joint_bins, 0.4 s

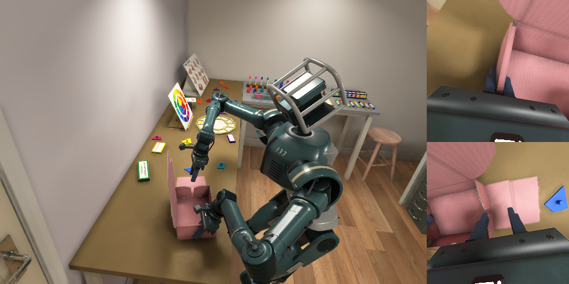R joints 98 44 -101 119 -101 75 -106, 435 -136 104, 25 6 -97, 5 -100 -5, 43. L joints 76 42 -98 126 -142 82 -87, 437 133 27, 54 2 -84, 4 -100 0, 9. Torso joints 299. Base. Camera 494 873 916, -12 -84 -52, -99 11 5

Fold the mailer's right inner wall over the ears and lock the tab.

122 146 133 91 179 142 65 106 128 128 128 128 128 128 128 11 128 128 128 128
